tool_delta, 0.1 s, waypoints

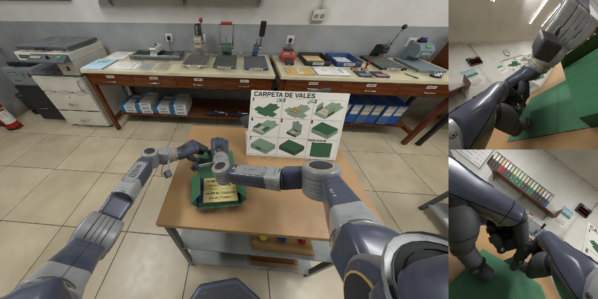R -43 556 573, -7 77 64, -8 -64 77, 0, tips 15 41 124, 16 53 126, 6 45 63, -10 43 56, -22 42 51. L -83 557 517, 61 74 28, -68 67 -31, 12, tips 15 -28 124, 16 -66 125, 6 -44 74, -10 -40 66, -21 -39 60. Base. Camera 585, 0 70 71, 100 0 0

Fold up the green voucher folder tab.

R500497501495500500501t501512495i502484494m500500500r500500500l501499500 L500505504500500500518t498517501i500500500m500500500r500500500l501500500 B500500500
